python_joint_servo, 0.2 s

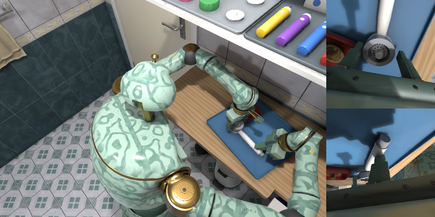R joints 96 47 -83 91 -93 104 -116, 496 -173 43, -33 48 -81, -81 -59 -1, 0. L joints 113 5 -98 88 131 -100 23, 483 -40 47, 0 0 -100, -100 -1 0, 72. Torso joints 220. Base. Camera 48 -398 931, 17 56 -81, 89 -44 -11
right.servo_j([1.668, 0.819, -1.445, 1.588, -1.622, 1.815, -2.022])
right.gripper.move(0.000)
left.servo_j([1.976, 0.082, -1.718, 1.530, 2.284, -1.746, 0.404])
left.gripper.move(0.072)
torso.move(0.220)
base.move(0.000, 0.000, 0.000)

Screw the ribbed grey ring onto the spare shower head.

right.servo_j([1.662, 0.817, -1.450, 1.589, -1.627, 1.810, -2.020])
left.servo_j([2.050, 0.067, -1.809, 1.526, 2.323, -1.639, 0.824])
